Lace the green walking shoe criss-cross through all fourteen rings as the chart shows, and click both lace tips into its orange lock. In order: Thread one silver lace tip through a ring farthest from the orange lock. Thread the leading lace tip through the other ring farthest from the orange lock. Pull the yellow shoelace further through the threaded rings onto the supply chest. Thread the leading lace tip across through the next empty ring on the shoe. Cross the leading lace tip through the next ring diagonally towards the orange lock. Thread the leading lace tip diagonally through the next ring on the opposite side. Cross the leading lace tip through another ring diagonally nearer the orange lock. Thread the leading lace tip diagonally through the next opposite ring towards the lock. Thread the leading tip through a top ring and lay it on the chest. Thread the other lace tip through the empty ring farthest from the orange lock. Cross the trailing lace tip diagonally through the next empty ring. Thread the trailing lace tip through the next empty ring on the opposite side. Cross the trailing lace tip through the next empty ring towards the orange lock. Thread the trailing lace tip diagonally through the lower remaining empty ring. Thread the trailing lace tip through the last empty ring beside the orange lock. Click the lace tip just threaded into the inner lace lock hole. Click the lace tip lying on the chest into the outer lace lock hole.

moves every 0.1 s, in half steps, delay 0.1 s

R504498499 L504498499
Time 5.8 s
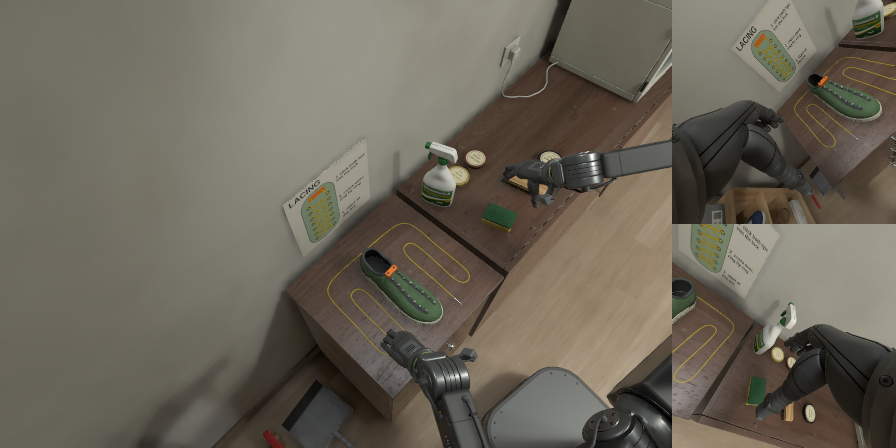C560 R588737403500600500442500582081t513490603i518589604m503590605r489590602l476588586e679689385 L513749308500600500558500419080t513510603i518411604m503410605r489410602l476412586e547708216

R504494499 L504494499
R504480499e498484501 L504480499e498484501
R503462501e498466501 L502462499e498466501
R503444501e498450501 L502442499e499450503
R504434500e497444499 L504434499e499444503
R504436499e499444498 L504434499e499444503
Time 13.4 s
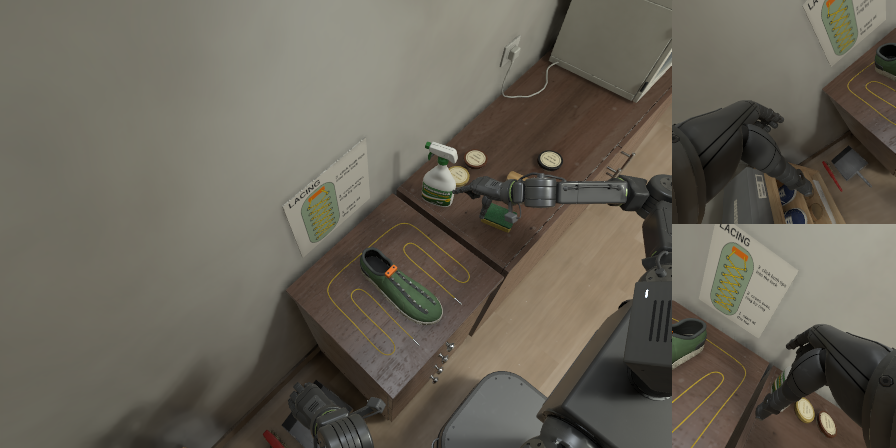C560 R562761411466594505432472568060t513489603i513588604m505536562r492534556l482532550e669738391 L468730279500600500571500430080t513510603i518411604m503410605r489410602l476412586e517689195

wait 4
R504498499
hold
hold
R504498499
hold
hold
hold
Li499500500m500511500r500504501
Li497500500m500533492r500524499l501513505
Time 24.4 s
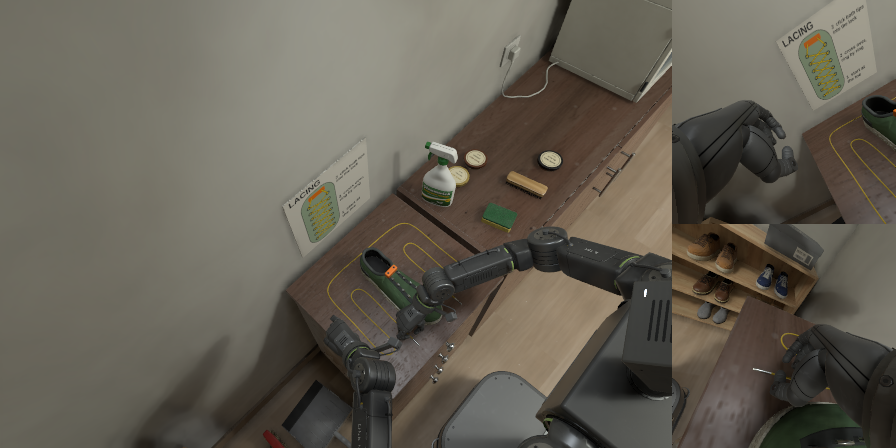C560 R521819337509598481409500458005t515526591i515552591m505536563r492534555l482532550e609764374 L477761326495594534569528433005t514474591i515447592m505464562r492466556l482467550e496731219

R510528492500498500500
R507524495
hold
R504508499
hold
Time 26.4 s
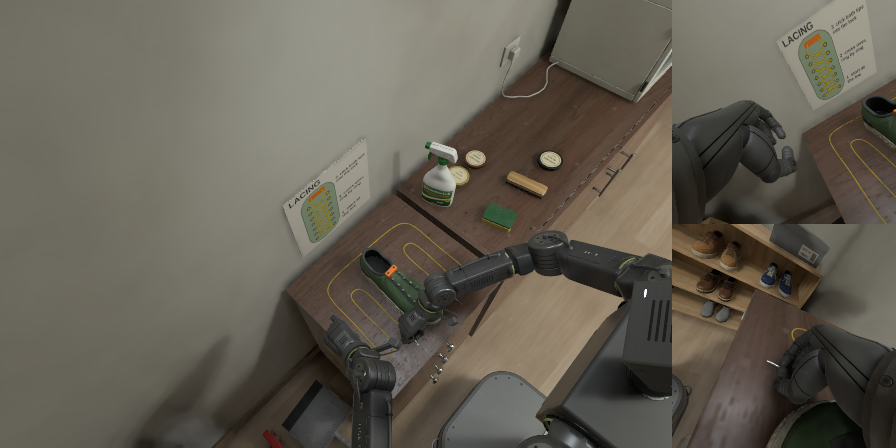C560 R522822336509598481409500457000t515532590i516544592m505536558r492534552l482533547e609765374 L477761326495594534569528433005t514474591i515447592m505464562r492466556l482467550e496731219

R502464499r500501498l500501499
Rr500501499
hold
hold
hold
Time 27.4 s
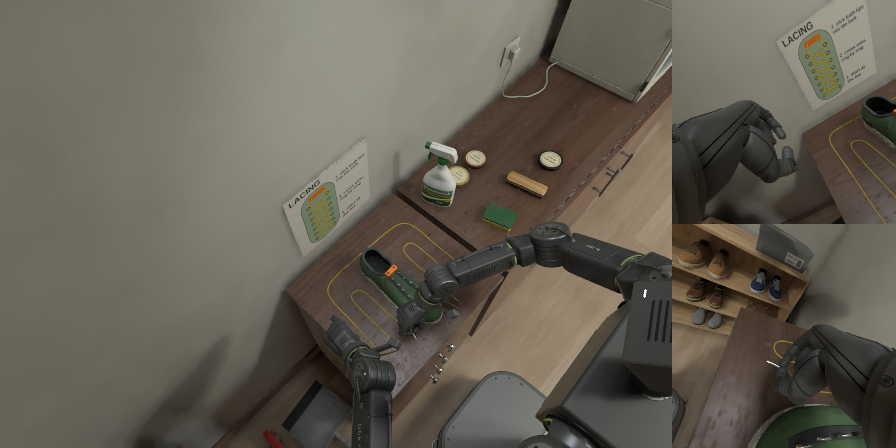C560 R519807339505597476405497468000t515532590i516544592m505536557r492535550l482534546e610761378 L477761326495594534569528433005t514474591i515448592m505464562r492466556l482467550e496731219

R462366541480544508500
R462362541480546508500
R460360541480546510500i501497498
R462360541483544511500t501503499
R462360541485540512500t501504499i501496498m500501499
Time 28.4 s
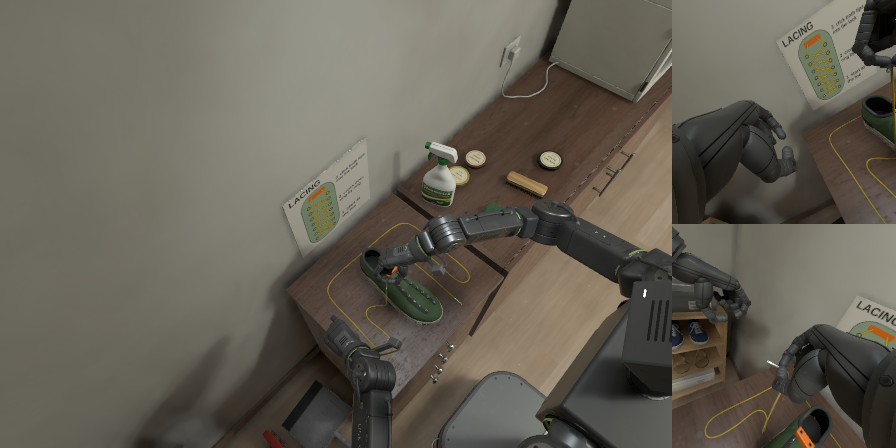C560 R502754354472589463405479522000t515532591i517544592m505538555r492535549l482534545e606748385 L477761326495594534569528433005t514474591i515448592m505464562r492466556l482467550e496731219

R473358534506520528500
R473358536509518529500
R475358535511516528500
R475358535512516530500
R474358534512516530500e472436500
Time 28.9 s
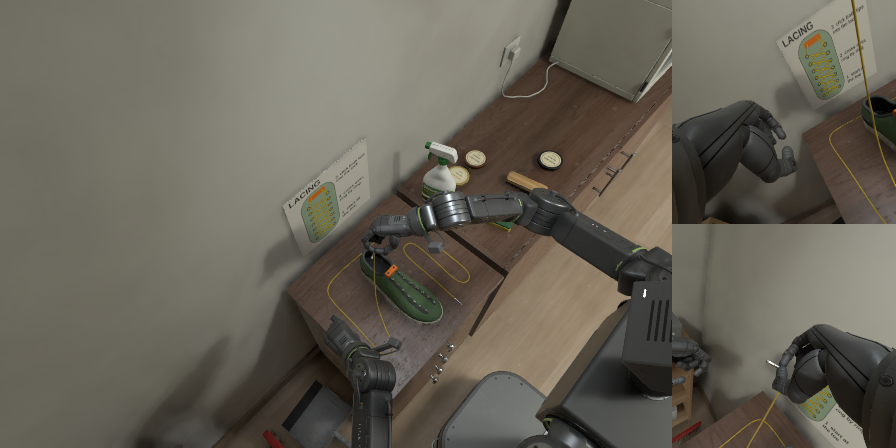C560 R495722363450583474415459533000t515532590i517544592m505538554r492536548l482534544e599735387 L477761326495594534569528433005t514474591i515448592m505464562r492466556l482467550e496731219

R474358534512516530500
R474358534514514529500
R475358535514514529500
R475358535512516530500
R478358537512516530500
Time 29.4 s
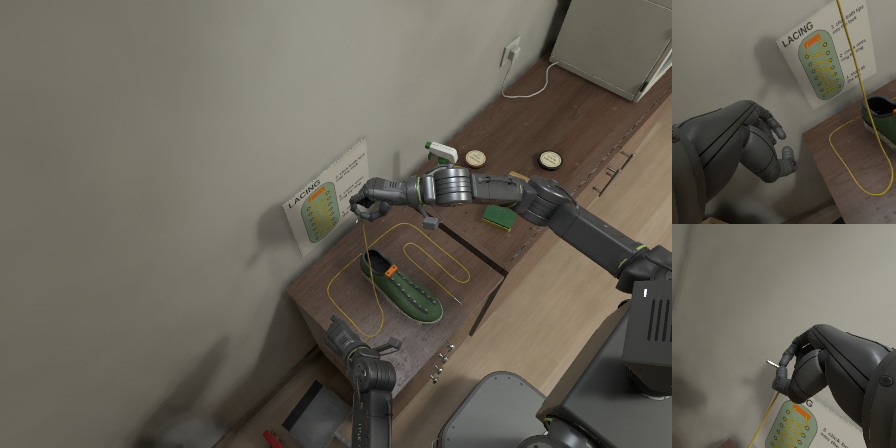C560 R489696370434574485427442536000t515532590i517544592m505538554r492536548l482534544e594724386 L477761326495594534569528433005t514474591i515448592m505464562r492466556l482467550e496731219

R485358538512516530500
R493358542512516530500
R499358546511516528500e488426485
R507360551508516527500
R515360554508516525500
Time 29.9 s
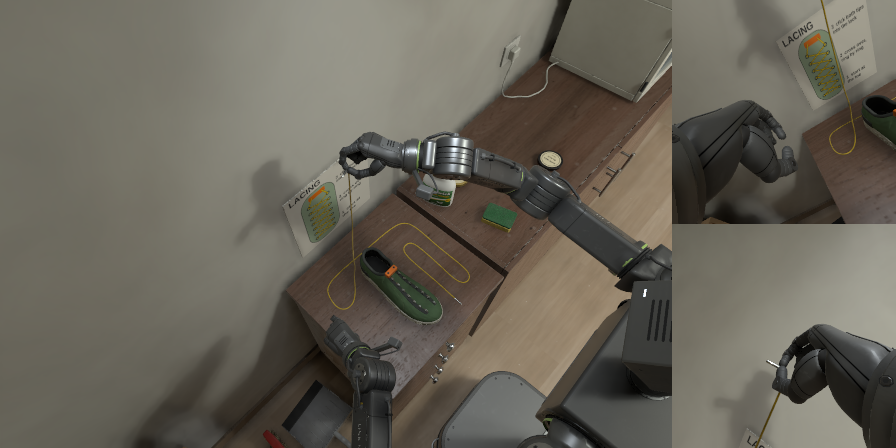C560 R485665380420559499445426538000t515532590i517544592m505538554r492536548l482534544e589707382 L477761326495594534569528433005t514474591i515448592m505464562r492466556l482467550e496731219

R524362555505516524500
R531364557504514522500
R534366560504514522500
R537368561504514522500
R539368562504516522500
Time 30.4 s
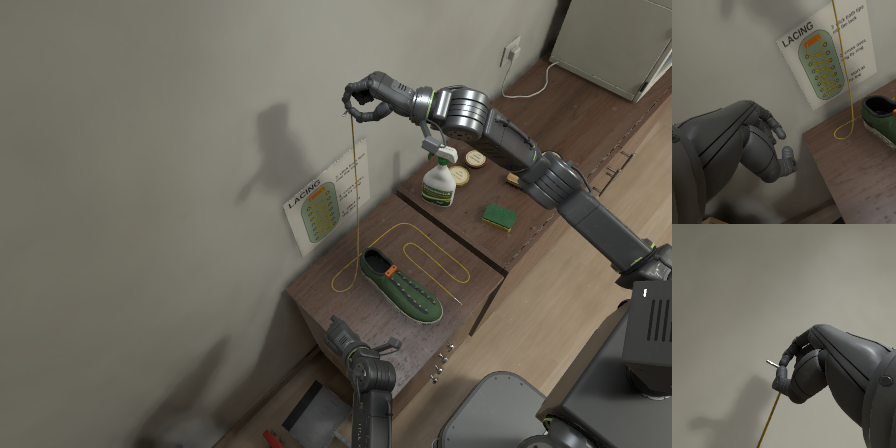C560 R489639390413548508459418540000t515532590i517544592m505538554r492536548l482534544e589695380 L477761326495594534569528433005t514474591i515448592m505464562r492466556l482467550e496731219

R543372565504516520500
R554382571503516518500
R567398579500514517500
R588434588499514513500
R597470589497510510500
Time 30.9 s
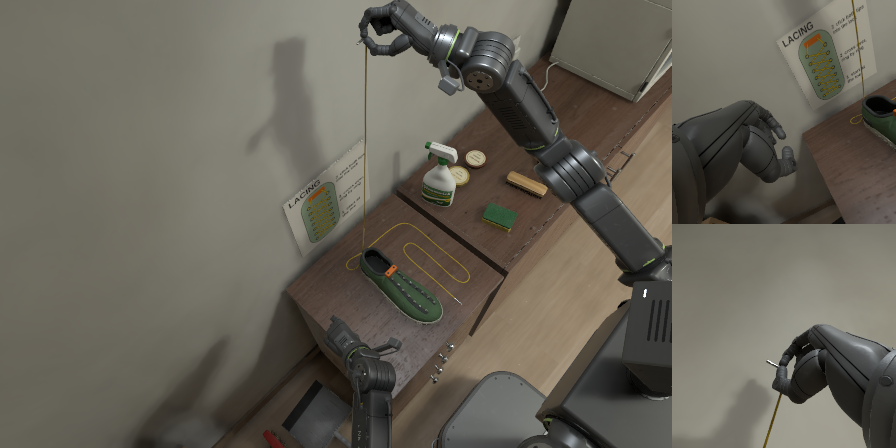C560 R499615404409537517473413542000t515532590i517544592m505538554r492536548l482534544e591678373 L477761325495594534569528433005t514474591i515448592m505464562r492466556l482467550e496731219

R578492568498508505500t501503498
Rt501502499i500497498m500500501r500500501e527510526
Rr500499501l501500501
R506500500m500499502r500499502
hold
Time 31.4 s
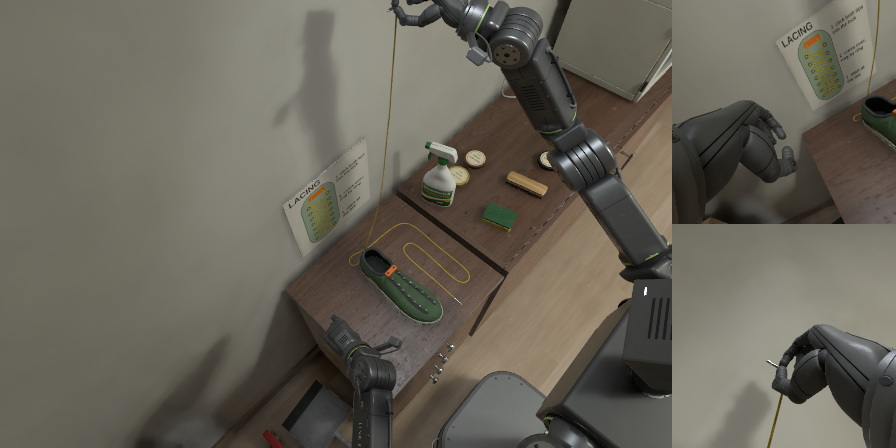C560 R510613415408534521478413544000t515532590i516544592m505538555r492535549l482534544e598678379 L477761326495594534568528433005t514474591i515448592m505464562r492466556l482467550e496731219

hold
hold
hold
hold
hold
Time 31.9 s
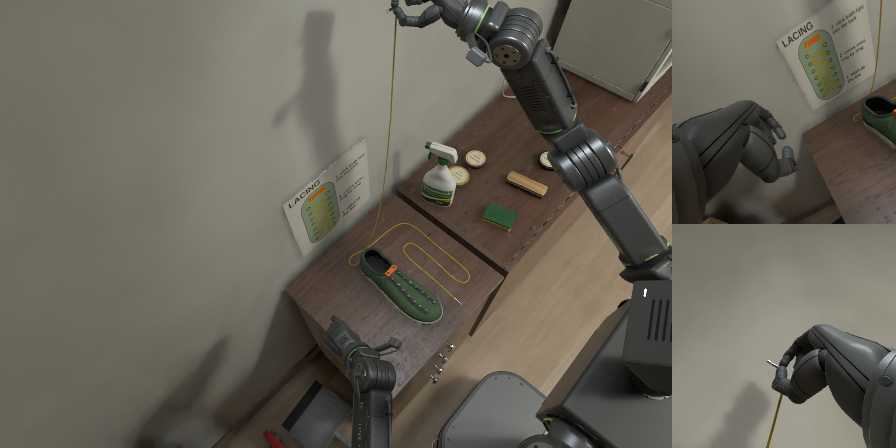C560 R510613415408534521477413544000t515532590i516544592m505537556r492535550l482534545e598678379 L477761326495594534569528433005t514474591i515448592m505464562r492466556l482467550e496731219

R538522521497500499500
R571546545495500498500
R598570565491500495500
R607584570491498493500
R606594562490498491500t500503499l500500501
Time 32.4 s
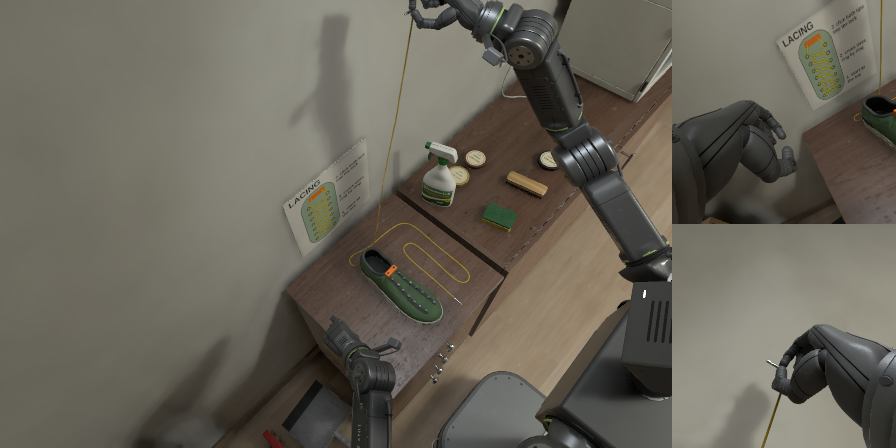C560 R520621421409536520476415546000t515532591i516544592m505537556r492535550l482534545e604686387 L477761326495594534569528433005t514474591i515448592m505464562r492466556l482467550e496731219

R598604548490498487500
R588614532488498485500t501504498i501496497r499500499l499500500
R576624518486498482500m500501499l500500499e588588539
R563632503484498481500m500501498r500501498e589584530
R552638490483500479500
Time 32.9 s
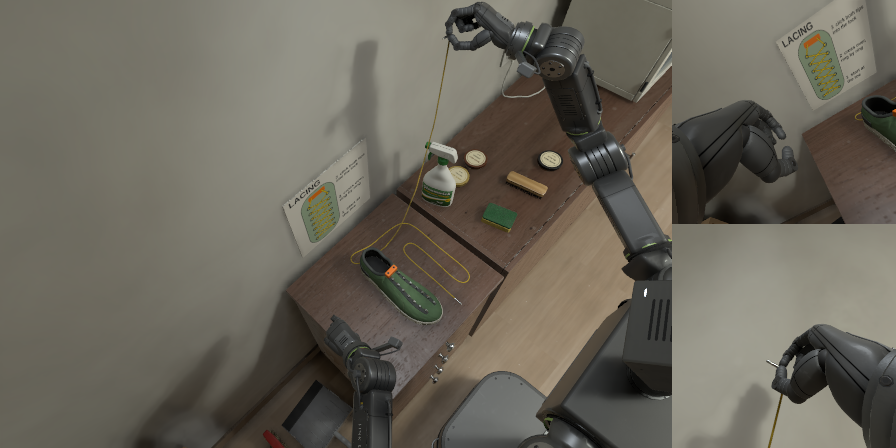C560 R538643429412545517470421553000t516532590i516544592m505537556r491535550l482534545e621704398 L477761326495594534568528433005t514474591i515448592m505464562r492466556l482467550e496731219

R543642477482500477500t500504498l500500499
R534642467482498477500
R529642463483498474500
R526642462483498474500
R526644462482500475500
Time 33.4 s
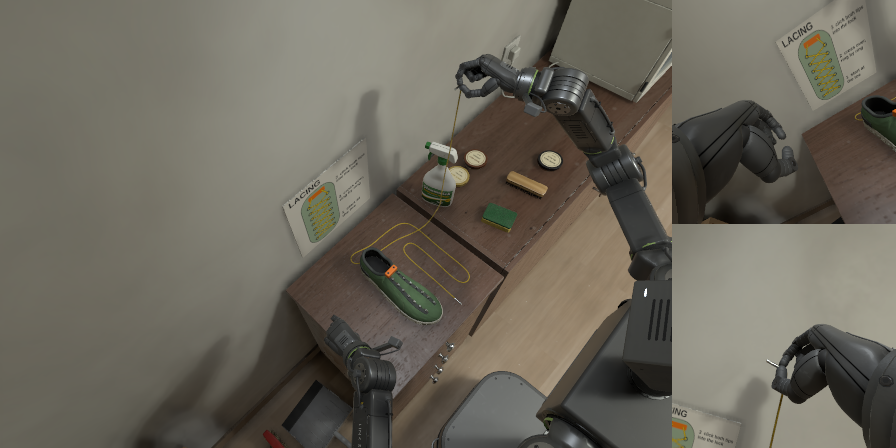C560 R546675424421560510458434562000t516532590i516544592m505538554r492536548l482534544e639722401 L477761326495594534568528433005t514474591i515448592m505464562r492466556l482467550e496731219

R526644462482500475500
R528644461482498477500
R527642459482498477500e569536484
R526642457482498477500
R526642457484498476500
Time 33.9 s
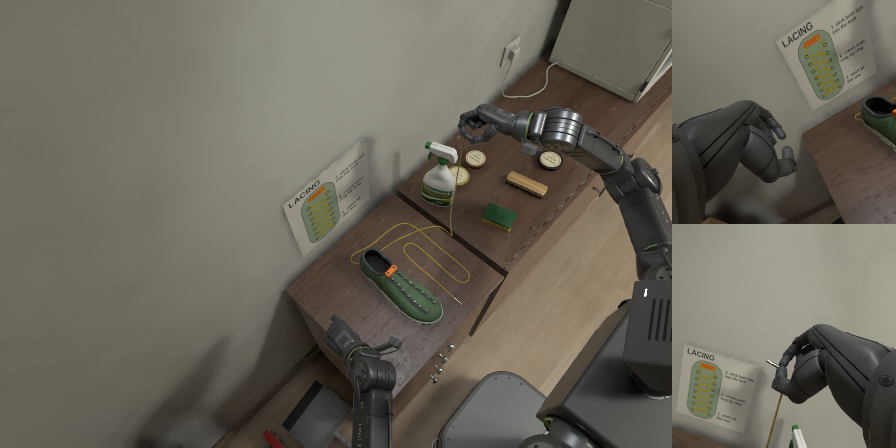C560 R551704416431572502449449569000t515532590i516544592m505538554r492536548l482534544e653731398 L477761326495594534568528433005t514474591i515448592m505464562r492466556l482467550e496731219

R527640455485496478500
R529640452487494477500
R528638450488494479500
R529638448488494479500 L504500499
R528636446488492479500 L517508504502502499500
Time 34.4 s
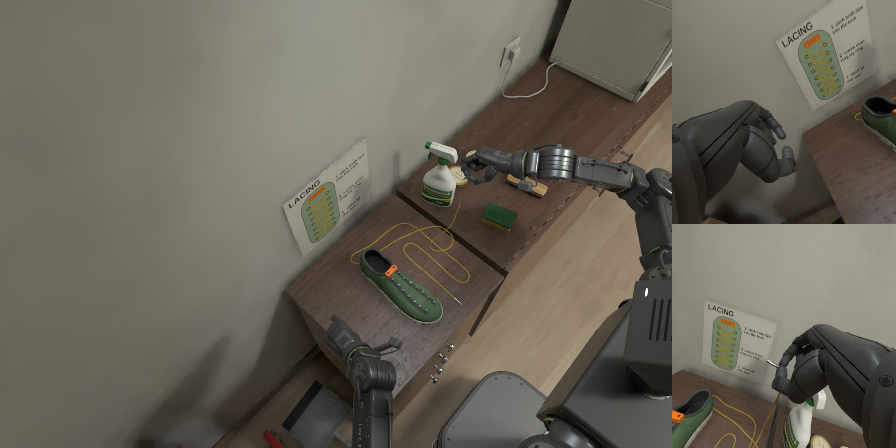C560 R556733407442581493441463572000t515532590i516544592m505538554r492536548l482534544e666736393 L478761326495594534568528433005t514474591i515448592m505464562r492466556l482467550e496731219

R528636446489492478500 L535518512506504500500
R528636446490492480500 L556532523511506500500
R530636445490492480500i500496498e531514481 L575542533513506499500e501538519
R529636443488492481500t500503499 L588548539515508500500
R528634444488492481500i500497498m500500501r500499501l501500501 L593552541517508500500
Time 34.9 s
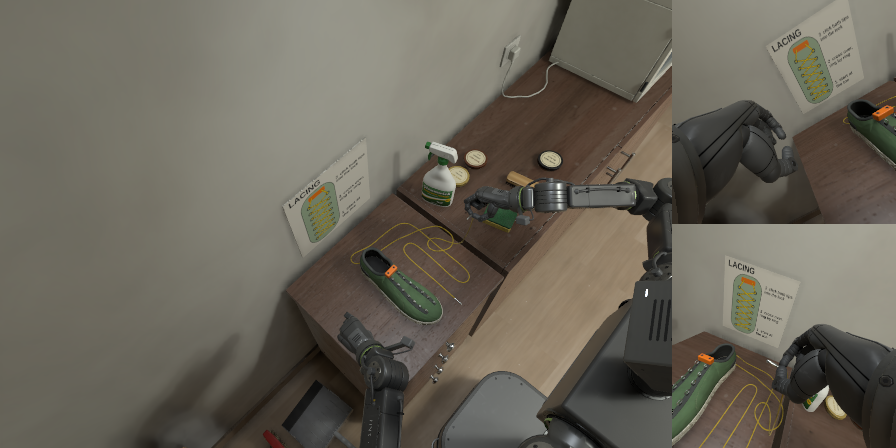C560 R562761396454587484433477571000t515532590i516544592m505538554r492536548l482534544e673740388 L488767331497591540566532432005t514474591i515448592m505464562r492466556l482467550e497736222

R523634444489492483500m500499502 L595554540519508499500
R515634440490494485500r500499502 L595554540518508497500
R499632436490500491500l500500501 L597554539518508497500
R478630433490506497500m500500501 L595554540516508498500
R456622431489514504500 L594554538517508500500e535578536
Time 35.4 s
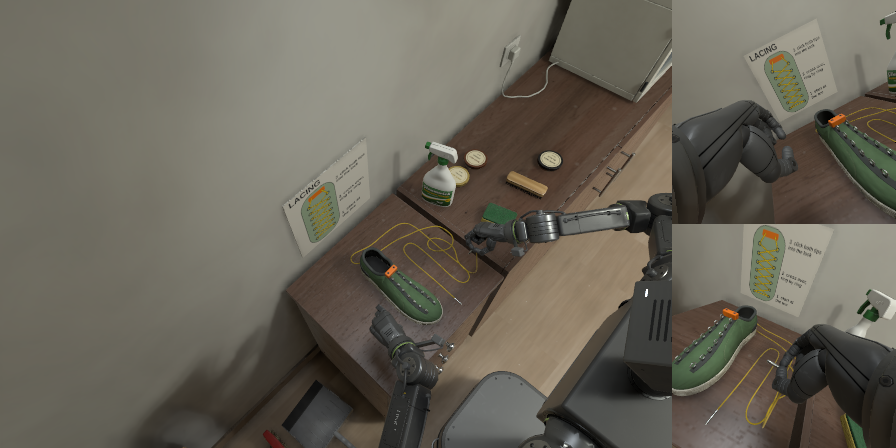C560 R563788384462589476430488570000t515532591i516544592m505536556r492535550l482534545e672751383 L508778339500586551563540433005t514474591i515448592m505464562r492466556l482467550e501751228

R438612430489520511500 L594554538517508500500e542576535
R429592429492520512500 L595554540519510499500
R429574429494518511500i501496498 L595554540519508499500
R437550437497512508500t501504498m500501499r500501499 L589560540516508498500
R444530445i501495497l500500499 L580564540513506499500
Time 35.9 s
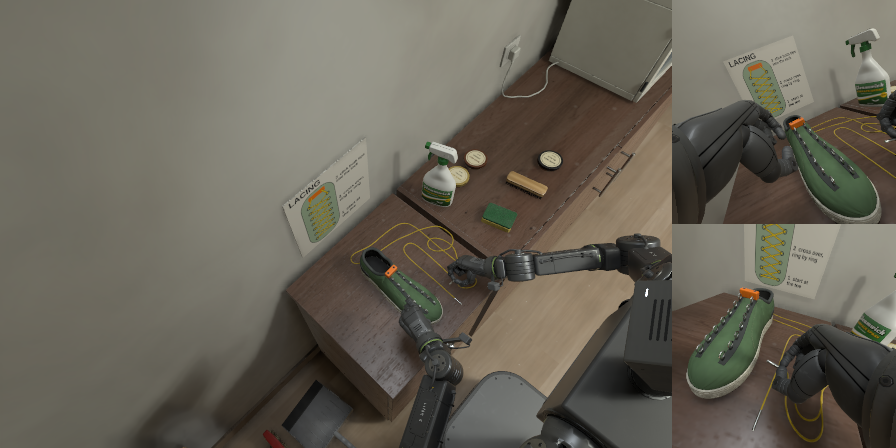C560 R550807370453585476439489579000t515532591i516544592m505537557r492535550l482534546e660774368 L526789348504579561559547435005t514474591i515448592m505464562r492466556l482467550e511767235

R453516452m500501498r499501498e452538465 L563562535e551554532
R462510459i500496497e458526476 L546556529e539540528
R475504473t500502499i500497498r499500500 L526536518
R488502485m500499501r500499501
Rm500499502l501500501 L505506502
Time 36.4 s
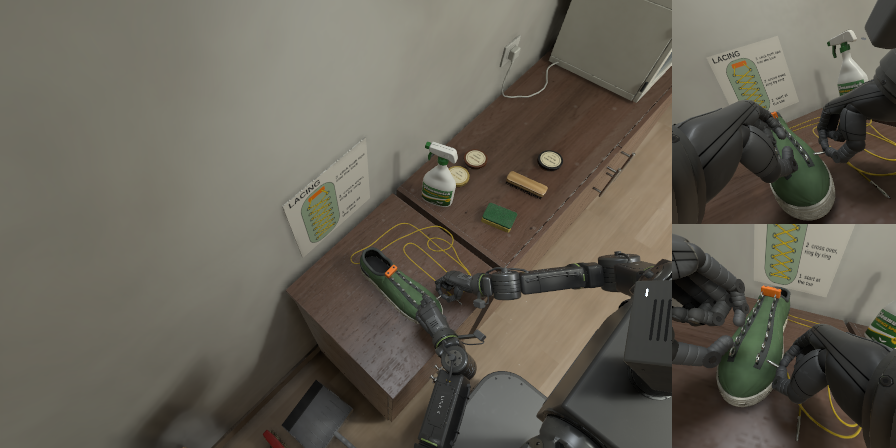C560 R543809364452585476440489579000t515532591i516544592m505538555r491535549l482534545e653779363 L535799353505577563558549435005t514474591i515448592m505464562r492466556l482467550e518775240

Rr500500501
hold
hold
hold
L501498497
L499498498
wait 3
R499498498501498502500 L499502498499500496500
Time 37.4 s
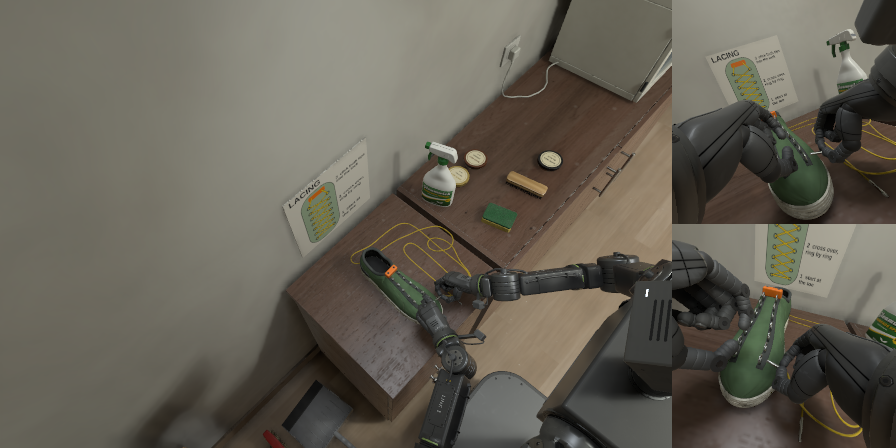C560 R542810363452585476440488579000t515532591i516544592m505537556r491535550l482534546e653779363 L535799354505577563558549435005t514474591i515448592m505464562r492466556l482467550e519775240

R499498496501494502500 L500504500495498493500
R496500495503492501500 L499508503490496491500
R495500493503492501500 L500512504487494488500
R492498490 L500514504484494487500
R489494487501496502500 L500514504483494485500
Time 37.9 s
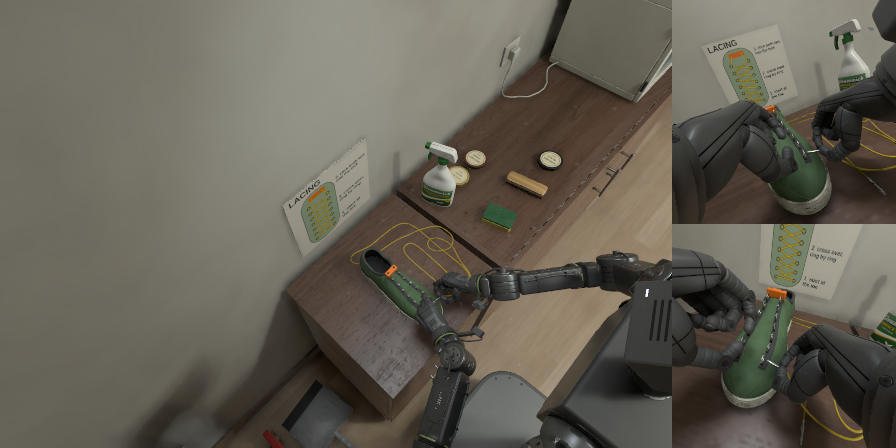C560 R541810362453585475437487577000t515532591i516544592m505537556r491535550l482534546e652779364 L535801354509581558563541434005t514474591i515448592m505464562r492466556l482467550e518775242

R485492482 L501512504486496486500
R484490481 L501510504489496489500
R488492485 L501506502493498494500
hold
R499498496 L502500499497500499500
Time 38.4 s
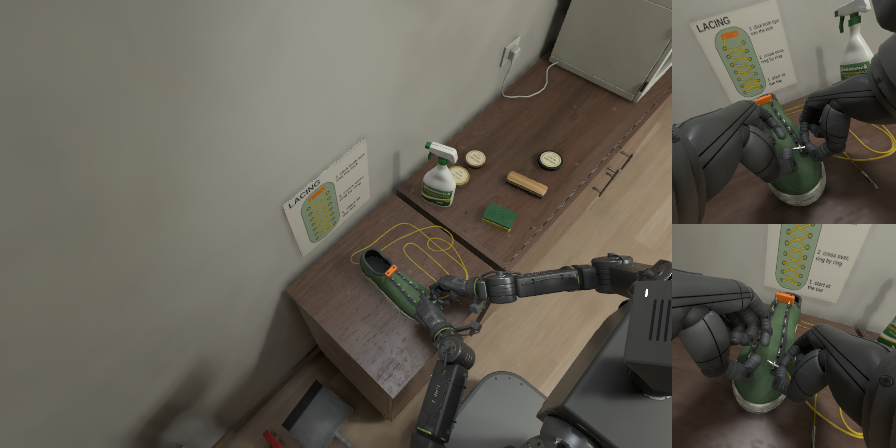C560 R538808360452584475436487576000t515532591i516544592m505537556r491535550l482534546e650780362 L535803355513584553567532433005t514474591i515448592m505464562r492466556l482467550e518775245

hold
L502498499
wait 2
L501506504
L503514507500502500500
L505522513
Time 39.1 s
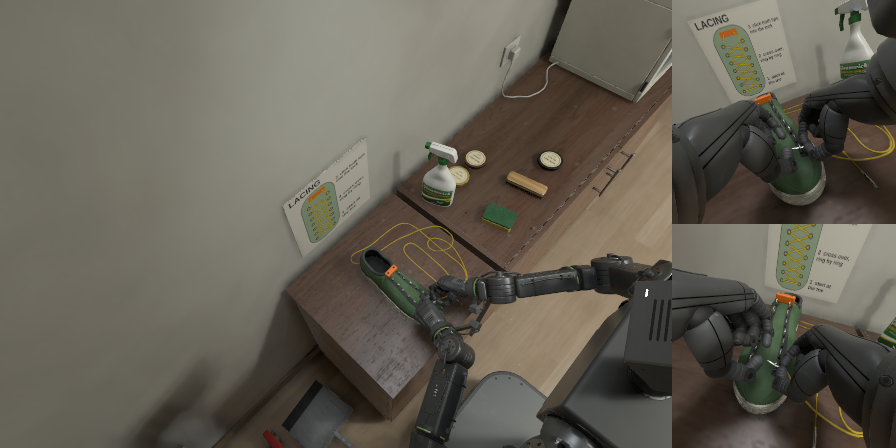C560 R538808360452584475436487576000t515532591i516544592m505537556r491535550l482534546e649780362 L535804355513584552567531433005t514474591i515448592m505464562r492466556l482467550e518775246

L505522513
L504516509
hold
hold
L502500499t500498500i500503500
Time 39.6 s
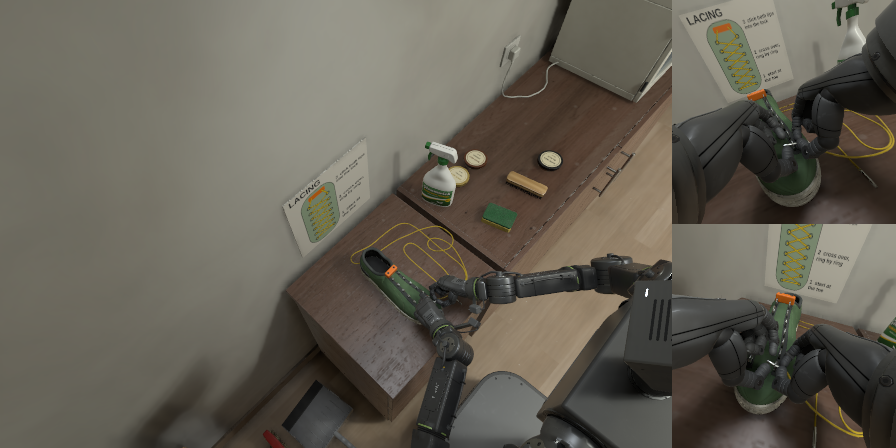C560 R538808360452584475436487576000t515532591i516544592m505537556r491535550l482534546e649780362 L535807357514584552567531432005t514474591i515448592m505464562r492466556l482467550e519776247

Lt500496500i500505500
Lt500496500
Lt500496500i501505500
Lt500497500i501505500
Lt500497500i501505500
